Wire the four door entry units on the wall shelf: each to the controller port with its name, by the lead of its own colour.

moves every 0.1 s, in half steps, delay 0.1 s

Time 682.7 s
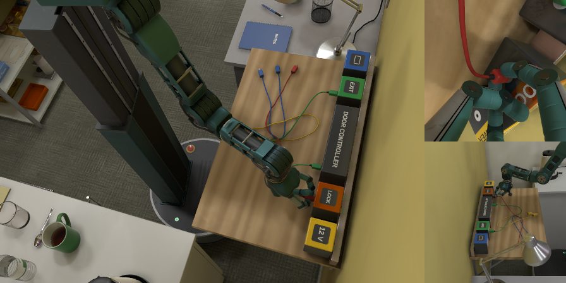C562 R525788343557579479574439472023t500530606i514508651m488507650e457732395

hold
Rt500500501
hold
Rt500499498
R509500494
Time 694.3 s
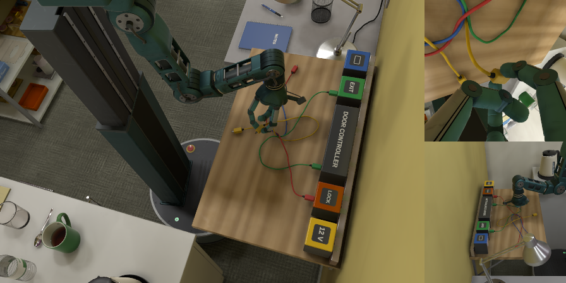C562 R498776399469579448454439435023t500529606i514508651m487507651e445740420

R531494490498460500500
R530496488498460500500
R530498486496462501500
R530498486496462501500
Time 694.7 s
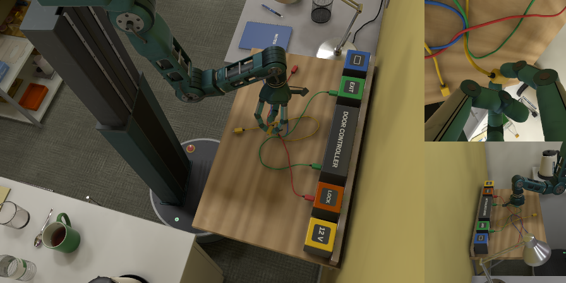C562 R505775396486578439475438426023t500529606i514508651m487507651e446740420

R530500488498462500500
R530500488498462500500
R530500486498462500500
R530502486498460500500
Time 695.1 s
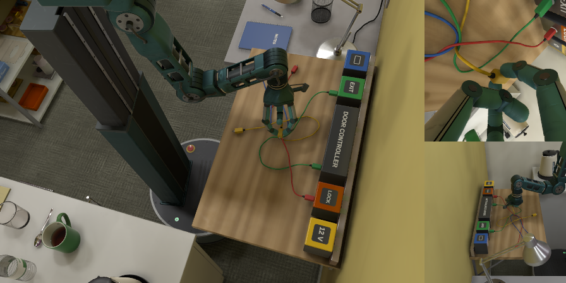C562 R512775393504577436497436423023t500529606i514508651m487507651e446739419

R530502486498460500500
R528502486498462502500
R528502486498462502500
R527504484498462500500
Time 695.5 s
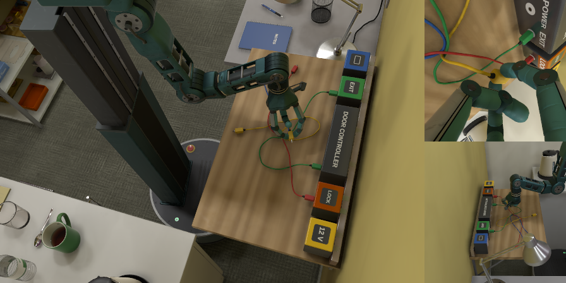C562 R519775390521576439520435426023t500529606i514508651m487507651e447739418

R529504484498462500500
R527504484498462502500
R526506487498460502500
R524508487498460502500
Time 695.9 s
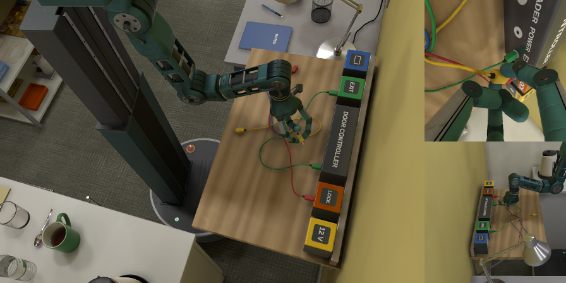C562 R525776387537576446540435436023t500529606i514508651m487507651e448739417

R524510487498462500500
R522512486498462500500
R520514488500460502500
R516516489500460502500
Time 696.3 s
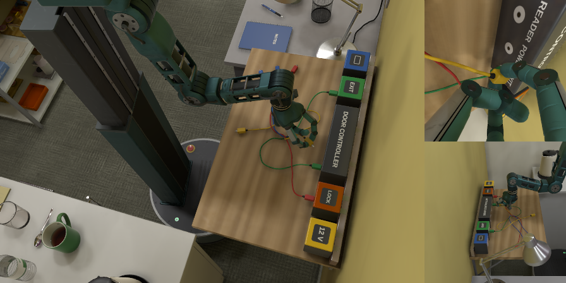C562 R530779385550576458558435451023t500529606i514508651m487507651e449739415

R514518489500462502500
R510520490498462502500
R507522493498462502500
R505522493500462502500
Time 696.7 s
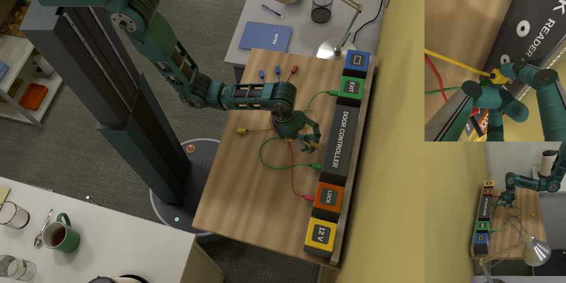C562 R533783383559577474571436470023t500529606i514508651m487507651e450738413

R503526495500468502500
R503528495500476502500
R502518498500488502500
hold
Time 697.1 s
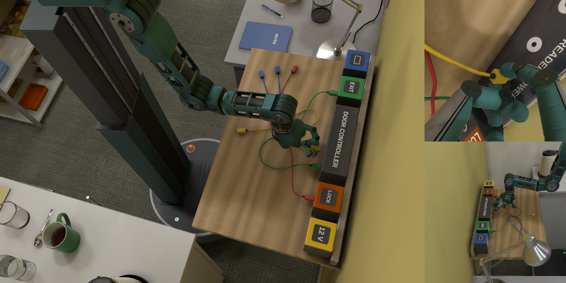C562 R534788382561578487576437484023t500529606i514508651m487507651e451738411

hold
R500500500500500500500
R500500500
hold
R506500499500496498500
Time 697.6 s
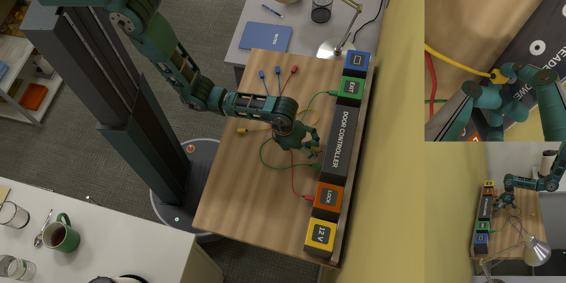C562 R534788382561578488577437485023t500529606i514508651m487507651e451738411

R509502496499494496500
R509502496499496496500
R509500496
R511500496
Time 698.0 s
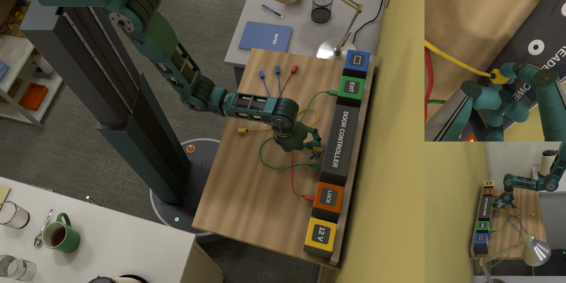C562 R536789382563577490576436488023t500529606i514508651m487507651e452738411

R516500497
R520498496
R522498496
R522500496t500500498
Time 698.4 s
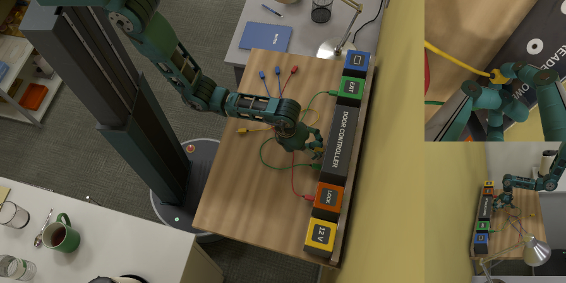C562 R537789381563577490576436488023t500529606i514508651m488507651e454737410

R520500496
hold
hold
Rt500500501
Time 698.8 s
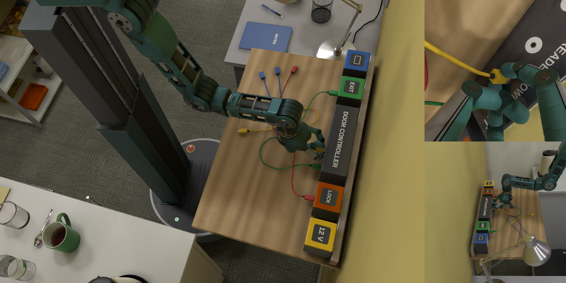C562 R538789381563577490576436487023t500529604i514508651m488507650e455736409

Rt500500502
hold
R512500498
R504498499
